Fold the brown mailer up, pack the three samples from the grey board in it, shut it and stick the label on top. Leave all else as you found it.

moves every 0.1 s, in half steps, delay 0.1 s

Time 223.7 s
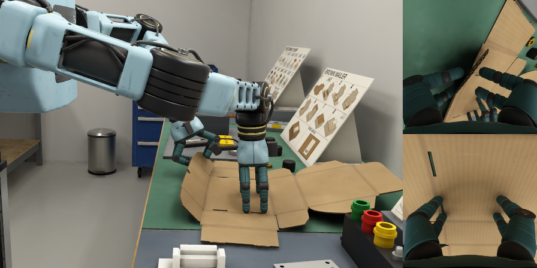C513 R531584476509600500504499600094t518445631i519555631m481554632r481446632e489517410 L504581523547588494587455522025t519523610i519481609m481471613r481519608e458498591

L509492459526538498500t500501499m500503496
L506492448522532496500m500503495r500502500
Rt500505500 L503490434515522493500m500503495
L502490426507512490500m500503496r500501500e550502444
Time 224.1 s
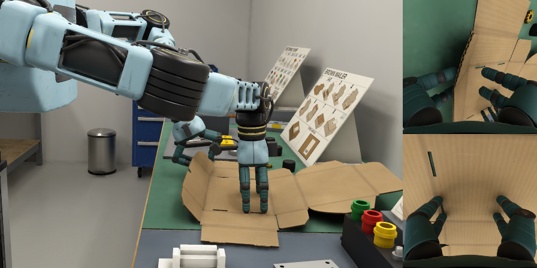C513 R531584476509600500504499600094t518445631i519555631m481554632r481446632e489517410 L505580517547588497588452498032t519524609i519476609m481474610r481523609e465496584

L501492440e540500451
Ri500493503 Le522502472
Li500501499
L502500494498500498500
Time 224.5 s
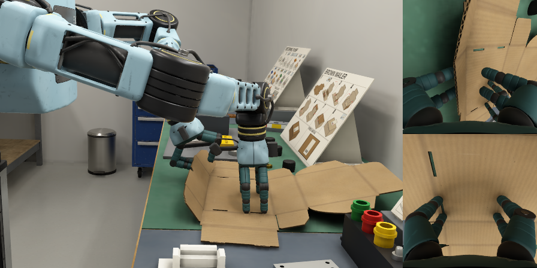C513 R531584476509600501504499600094t518446631i519555631m481554632r481446632e489517410 L505579509551586497586449494033t519524609i519475610m481475609r481524609e470496578

Rt500504501i500492502 Lm500500499
hold
Ri500492502 L504500498
Li500502499
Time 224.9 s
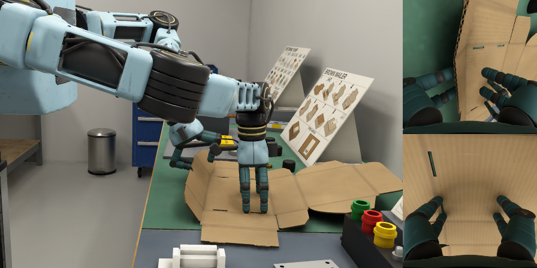C513 R531584476509600500504499600094t518445631i519555631m481554632r481446632e489518410 L505579508552586496585448494033t519524609i519475609m481475609r481524609e470497578

Rt500505502 L510494501500500504500
L518484501502500506500m500499500
Ri500492503 L530478502501500512500
L542476501503500518500
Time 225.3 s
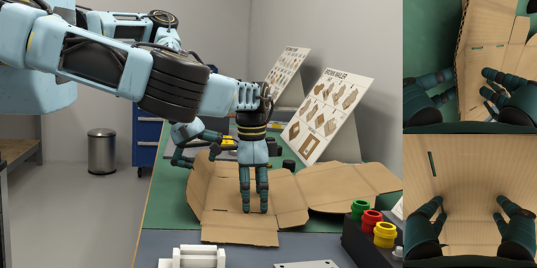C513 R531584476509600500504500600094t518445631i519555631m481554632r481446632e489518410 L507577509549587496587450494033t519524609i519475610m481474610r481524609e470495578

L550482500502500522500
L558490498502500524500e516478473
L558502496500500524500i500503499
L558510496500500524500i500503498
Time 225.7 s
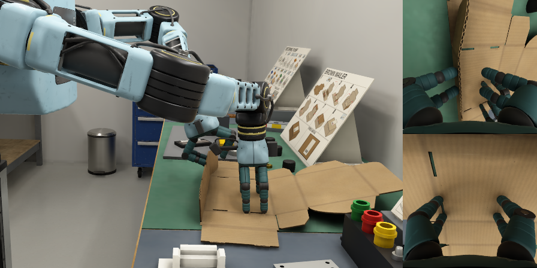C513 R531584476509600500504500600093t518446632i519555631m481554632r481446632e489517410 L514575508538592498592462493033t519524609i519475610m481474610r481524609e472492575

Rt501505500 L548514496499500518500i500504498
L536512499499500512500
Ri500490503
hold
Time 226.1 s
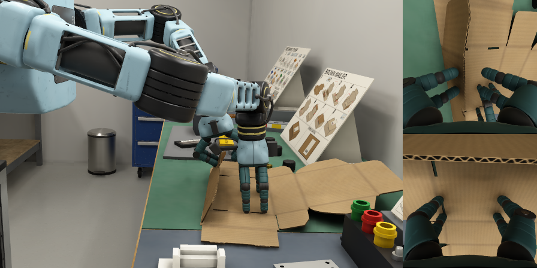C513 R531584475509600502504498600094t519446631i519556631m481554632r481446632e489517410 L518576508531595498595469493032t519524609i519476608m481475609r481524609e473493573

Rt500504500 Li500502500
hold
Rt500503500i500489502 L516508501i500502501
L530516500500500502500m500499500
Ri500488503 L544528499500502506500
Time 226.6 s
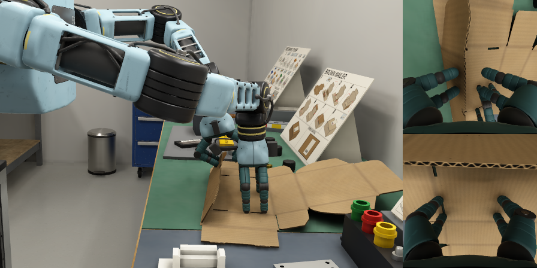C513 R531584475509600502504497600094t518446631i519556631m481554632r481446632e489518409 L518576508530595498595470494032t519524609i519476608m481475609r481524609e474493572

L548538498501502510500
Rt501504502i500491503 L540540497501502512500
L530534498
R502502502500500502500 L498498502498500496500i500502501m500499501
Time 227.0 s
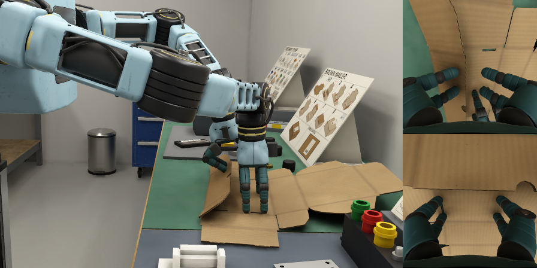C513 R531584476509600501504499600092t519445631i519554631m481554632r481446632e489518410 L524580507525597498596475493032t519524609i519476609m481475609r481524609e476495569

Li500502501
Ri500492502 L496492504500498494500
R500504500498500498500 Lm500499501
Rt499505501i500495501
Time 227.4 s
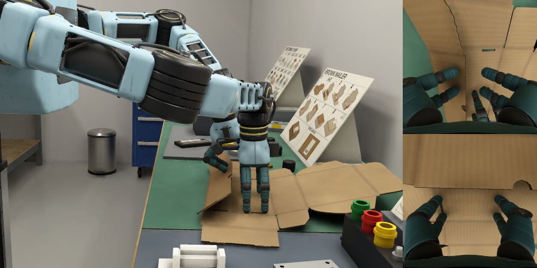C513 R532584476507600502504498600091t520445631i519551632m481554632r481446632e489517409 L524580508526597498596474493032t519524609i519476609m481474610r481524609e475495570

Ri500496501
R496512500494500498500t499505500 L508518497500502502500
R496522500486502495500i500496500 L525542490501504508500
R496526500485502493500t499505500i500497500 L531552488501504510500
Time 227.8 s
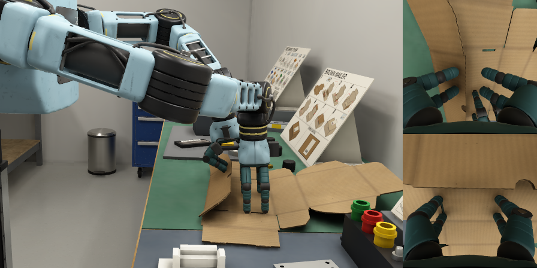C513 R532584476509600501505498600091t519446631i519552632m481554632r481446632e489517410 L524580508526597498596474493032t519524609i519476609m481474610r481524609e476496569

R496528500 L527550488
Rt500498500i500499501
Rt500496500 L527536492i500498504m500496504
R516510497500500502500i500500501 L514508497500500502500i500497506m500495506 B500500500
